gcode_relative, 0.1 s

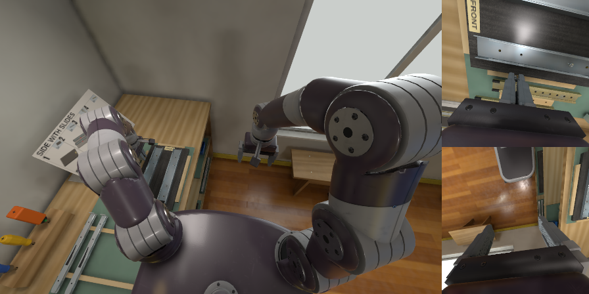R 345 -61 332, 0 0 -100, 0 100 0, 94. L 421 478 90, 2 1 -100, -100 0 -2, 8. Base. Camera 13 12 888, 55 8 -83, 15 -99 0

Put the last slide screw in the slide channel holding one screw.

T2 G91 G1 X-1.1 Y-10.8 Z-2.8 A0.0 B0.0 C0.0 S6.2
